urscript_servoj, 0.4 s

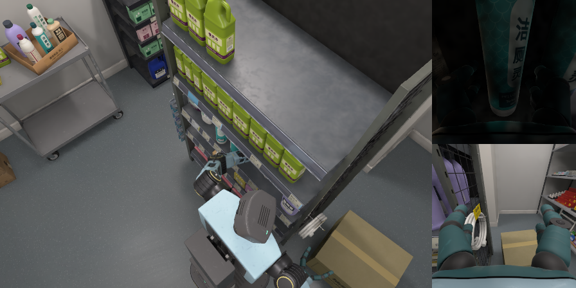R joints -47 68 -38 125 80 75 42, 291 -279 105, 100 1 0, 1 -100 0, 112, tips 19 -67 131, 19 67 130, -19 67 130, -19 -67 131. L joints 30 30 -43 58 56 21 79, 705 267 94, 98 -17 0, -17 -98 1, 81, tips 18 49 131, 19 -48 131, -19 -49 131, -19 48 131. Torso joints 733. Base. Camera -175 -181 1655, 28 39 -88, 77 -63 -3
servoj([-0.8240, 1.1782, -0.6667, 2.1814, 1.3943, 1.3074, 0.7286]) # right
rq_move(0) # right
set_thumb([0.019, -0.067, 0.131]) # right
set_index([0.019, 0.067, 0.130]) # right
set_middle([-0.019, 0.067, 0.130]) # right
set_ring([-0.019, -0.067, 0.131]) # right
servoj([0.5220, 0.5185, -0.7445, 1.0041, 0.9804, 0.3589, 1.3784]) # left
rq_move(70) # left
set_thumb([0.018, 0.049, 0.131]) # left
set_index([0.019, -0.048, 0.131]) # left
set_middle([-0.019, -0.049, 0.131]) # left
set_ring([-0.019, 0.048, 0.131]) # left
set_torso([0.733])
set_base([0.000, 0.000, 0.0000])

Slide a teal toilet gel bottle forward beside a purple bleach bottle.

servoj([-0.8245, 1.1785, -0.6671, 2.1810, 1.3928, 1.3083, 0.7293]) # right
set_thumb([0.019, -0.068, 0.131]) # right
set_index([0.019, 0.067, 0.131]) # right
servoj([0.6132, 0.4754, -0.8112, 0.8798, 0.9467, 0.3781, 1.4514]) # left
rq_move(69) # left
set_thumb([0.018, 0.048, 0.131]) # left
set_index([0.019, -0.049, 0.131]) # left
set_ring([-0.019, 0.049, 0.131]) # left
